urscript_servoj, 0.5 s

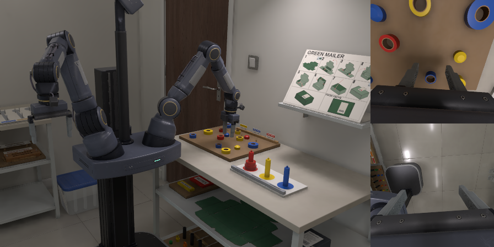R joints 33 -10 3 102 -17 78 -28, 281 -429 326, 0 0 -100, 0 -100 0, 110. L joints 61 19 -30 105 12 41 -11, 86 584 91, -2 -5 -100, 100 -8 -1, 56. Torso joints 540. Base. Camera 1526 -768 754, -77 56 -30, 59 81 1
servoj([0.5707, -0.1722, 0.0446, 1.7798, -0.2988, 1.3643, -0.4890]) # right
rq_move(0) # right
servoj([1.0591, 0.3353, -0.5298, 1.8351, 0.2161, 0.7236, -0.1838]) # left
rq_move(125) # left
set_torso([0.540])
set_base([0.000, 0.000, 0.0000])

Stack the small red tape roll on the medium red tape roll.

servoj([1.4103, 0.4620, -0.4694, 1.6987, 0.4334, 0.7269, -0.5113]) # left
set_base([0.000, 0.000, 0.0003])
